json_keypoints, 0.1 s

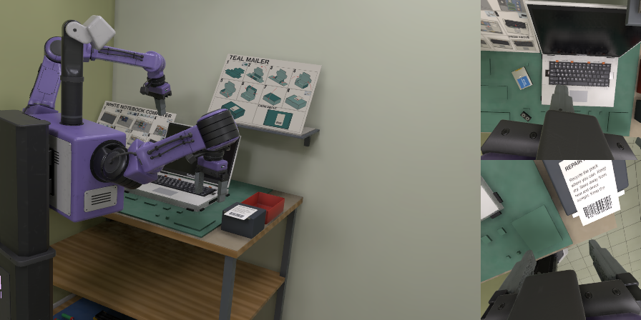R 410 -249 957, 0 0 -100, 0 -100 0, 94. L 549 180 1148, 33 8 -94, 12 -99 -4, 0. Base. Camera -701 -1275 1486, 75 61 -26, 65 -75 10
{"right": {"points": [409.9, -248.5, 1076.7, 410.2, -191.5, 956.7, 410.1, -305.5, 956.7]}, "left": {"points": [509.6, 170.4, 1261.2, 550.6, 170.4, 1148.0, 548.1, 190.2, 1148.8]}, "base": [0.0, 0.0, 0.000]}

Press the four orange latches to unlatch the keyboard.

{"right": {"points": [410.9, -248.5, 1076.3, 411.0, -191.6, 956.3, 411.0, -305.6, 956.4]}, "left": {"points": [559.5, 181.4, 1257.3, 616.2, 185.8, 1151.1, 612.7, 205.6, 1152.0]}}
